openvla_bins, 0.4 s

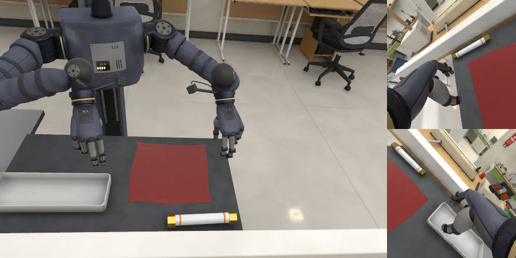R -269 64 788, -9 76 64, 31 63 -71, 61, tips 15 9 125, 24 86 126, 6 85 125, -10 40 66, -21 39 60. L 86 54 895, -9 75 65, -30 -65 70, 65, tips 15 -7 124, 24 -87 126, 6 -88 125, -10 -40 67, -21 -39 60. Base. Camera 739, 9 -76 -65

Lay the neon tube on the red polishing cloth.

127 119 172 127 136 136 134 128 136 127 128 125 127 128 123 127 128 128 126 128 128 127 109 183 90 127 139 139 161 128 128 128 128 128 128 128 128 128 128 127 127 128 128 128 128 128 128
